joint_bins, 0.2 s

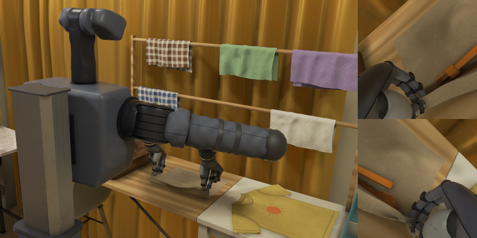R joints 71 62 -95 122 50 -69 73, 437 -237 48, -27 1 -96, 96 -6 -27, 0, tips 15 43 122, 23 57 124, 6 56 124, -10 43 56, -22 42 51. L joints 63 20 -85 104 44 -88 80, 455 -7 47, -27 2 -96, -96 6 27, 0, tips 16 -43 122, 24 -58 125, 6 -57 124, -10 -43 56, -22 -42 51. Torso joints 701. Base. Camera -715 -689 680, 86 43 -28, 46 -89 4

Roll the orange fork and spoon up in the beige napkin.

131 121 129 114 144 127 116 0 128 128 128 128 128 128 128 128 128 128 128 128 128 128 128 131 124 130 113 141 131 118 2 128 128 128 128 128 128 128 128 128 128 128 128 128 128 128 128 128 128 128
